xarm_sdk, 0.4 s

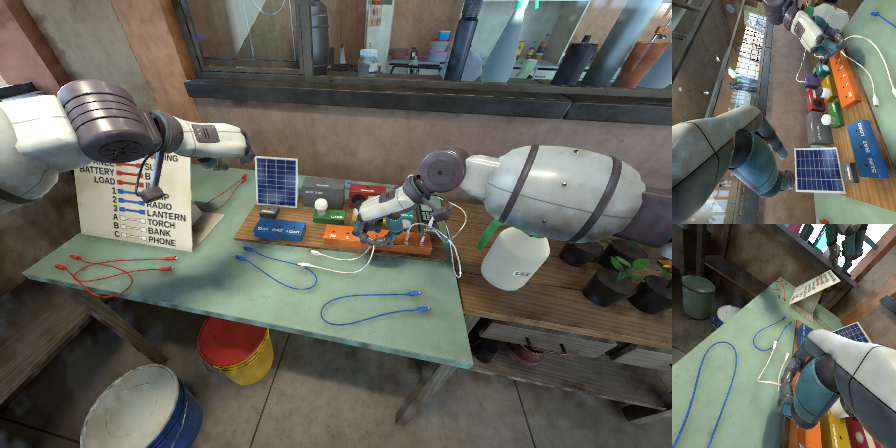R 686 -26 119, 1 0 -100, 13 99 0, 0, tips 24 49 134, 28 65 136, 9 56 79. L 726 325 305, 67 29 -69, -51 85 -14, 11, tips 22 -36 153, 24 -81 155, 9 -54 92. Base. Camera 232 11 576, 75 10 -66, 14 -99 0
right.set_servo_cartesian([686.3, -25.8, 119.5, 179.9, 0.4, 172.3])
right.set_gripper_position(0)
right.move_thumb(23.9, 48.9, 134.2)
right.move_index(27.7, 65.1, 135.9)
right.move_middle(8.8, 55.9, 79.3)
left.set_servo_cartesian([725.7, 324.7, 305.4, -168.8, 45.5, -141.0])
left.set_gripper_position(80)
left.move_thumb(21.7, -35.8, 153.0)
left.move_index(23.6, -80.8, 154.7)
left.move_middle(8.9, -54.0, 92.5)
base.move(0.0, 0.0, 0.0)

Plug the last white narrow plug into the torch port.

right.set_servo_cartesian([678.8, -81.5, 56.8, 180.0, 0.3, 172.2])
right.move_thumb(24.7, 54.1, 131.7)
right.move_index(28.6, 60.5, 133.3)
right.move_middle(8.8, 56.0, 79.3)
left.set_servo_cartesian([725.8, 325.3, 305.6, -168.8, 45.5, -141.0])
left.set_gripper_position(82)
left.move_index(23.2, -81.1, 154.7)
left.move_middle(8.9, -54.0, 92.6)
base.move(0.1, 0.0, 0.0)
